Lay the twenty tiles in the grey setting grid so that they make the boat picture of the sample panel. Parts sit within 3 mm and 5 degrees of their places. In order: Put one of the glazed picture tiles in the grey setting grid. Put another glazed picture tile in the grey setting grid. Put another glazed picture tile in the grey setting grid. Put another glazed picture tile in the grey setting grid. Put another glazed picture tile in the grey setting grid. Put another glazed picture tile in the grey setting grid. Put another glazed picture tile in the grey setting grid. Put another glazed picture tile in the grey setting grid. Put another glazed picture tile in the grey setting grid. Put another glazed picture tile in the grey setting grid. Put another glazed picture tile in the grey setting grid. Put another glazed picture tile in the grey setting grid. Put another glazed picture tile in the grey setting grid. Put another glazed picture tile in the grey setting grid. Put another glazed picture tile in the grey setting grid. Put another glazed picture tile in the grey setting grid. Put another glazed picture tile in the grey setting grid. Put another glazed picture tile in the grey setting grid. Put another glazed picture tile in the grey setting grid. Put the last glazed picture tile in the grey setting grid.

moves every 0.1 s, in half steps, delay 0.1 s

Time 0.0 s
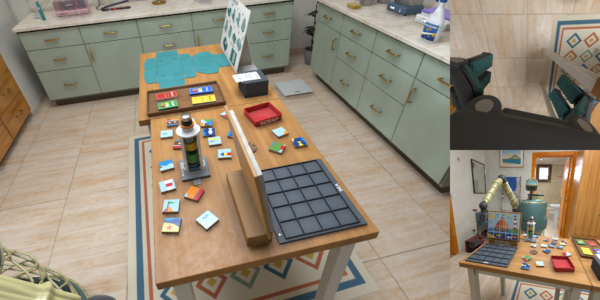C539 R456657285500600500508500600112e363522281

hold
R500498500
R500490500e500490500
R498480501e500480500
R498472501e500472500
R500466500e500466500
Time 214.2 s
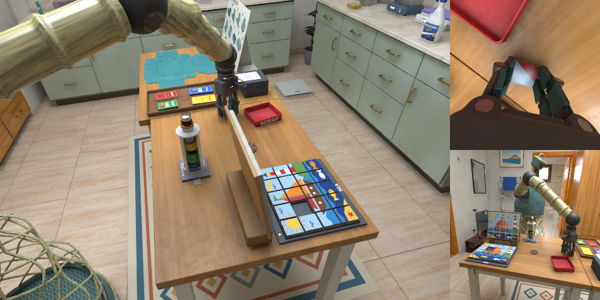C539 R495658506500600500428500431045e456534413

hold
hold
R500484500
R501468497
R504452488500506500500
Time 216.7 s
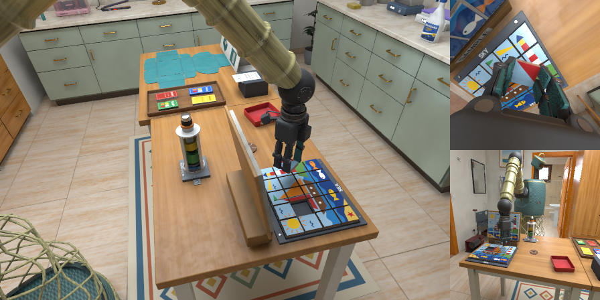C539 R541642402500600501579500561045e458498381

R524520394498570501500e519514474
R517524413500552500500e516516477
R511528436499534498500e516518485
R503526465497518499500
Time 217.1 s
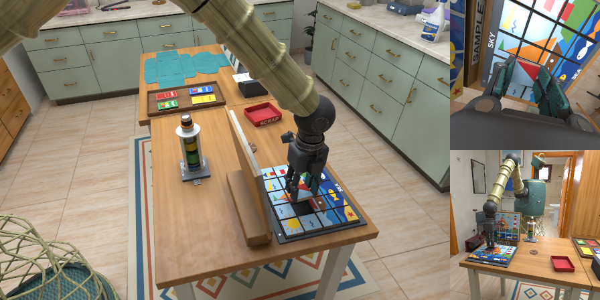C539 R545647383500600501597500524045e462502375

R500520486
R498512497
R498504501
R498500501
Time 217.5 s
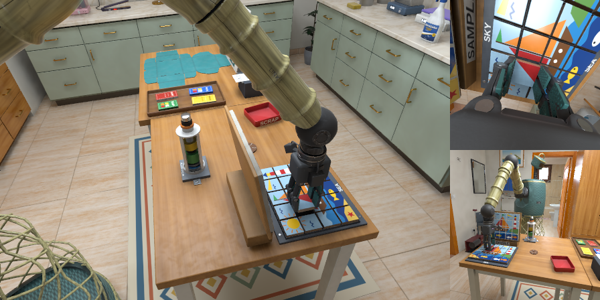C539 R545650381500600500598500521045e464504375

hold
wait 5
R500502500
R499508498
R499510498
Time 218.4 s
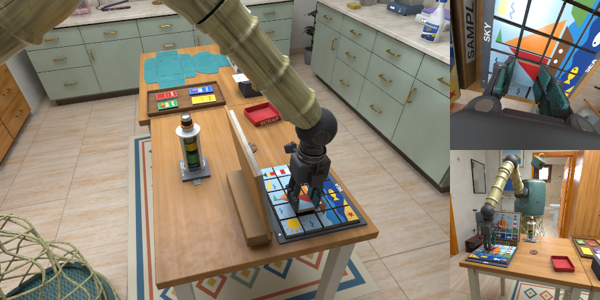C539 R545651381500600500598500522045e464505375

R500510500
R498508501
R498506501
R500504500
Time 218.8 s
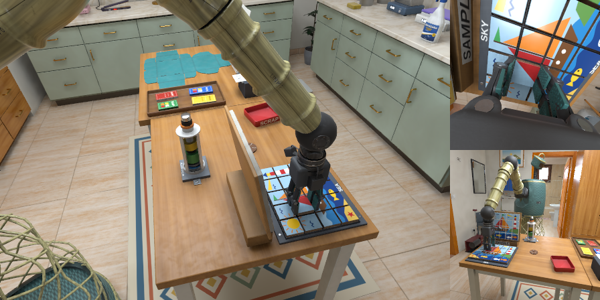C539 R545654381500600500598500522045e465506375

hold
hold
hold
R498498501500500500510
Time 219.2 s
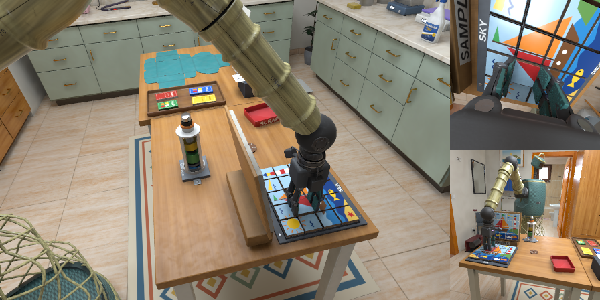C539 R545654380500600500598500522045e465507375

hold
hold
hold
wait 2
R498482501
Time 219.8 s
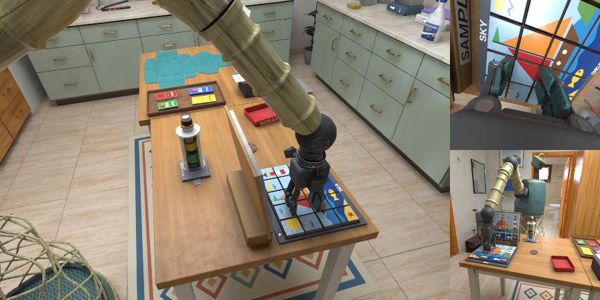C539 R545654380500600500598500522055e465507375

R497462499502502499500
R493430497502508499500
R484406494500514500500
R477384491498526501500
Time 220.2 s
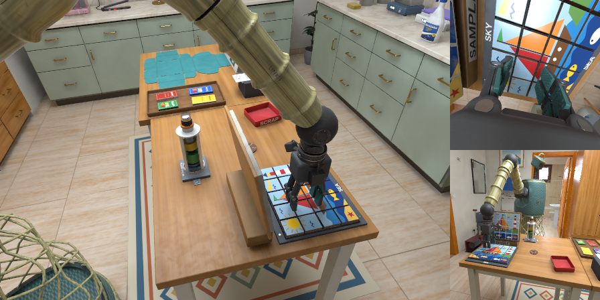C539 R545644380500600501598500518055e460496374

R472380487498536501500
R472392487500536500500
R476412489500530500500
R485440491498520501500
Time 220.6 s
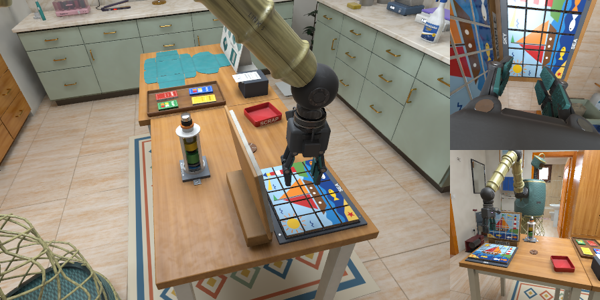C539 R539620377501600501600499494055e447480377

R492464495499510503500
R496484501499504503500
hold
R499500498
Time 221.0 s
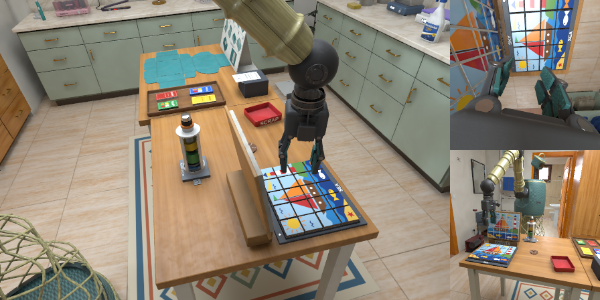C539 R538613377500600500599500487055e445478378

hold
hold
hold
hold
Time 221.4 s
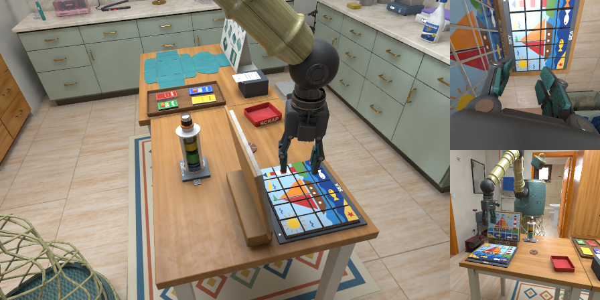C539 R538613376500600500599500487055e445478378

hold
R498498501
hold
hold
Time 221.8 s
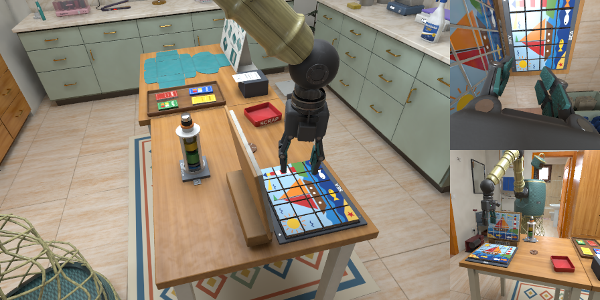C539 R538613376500600500599500487055e445478378

done
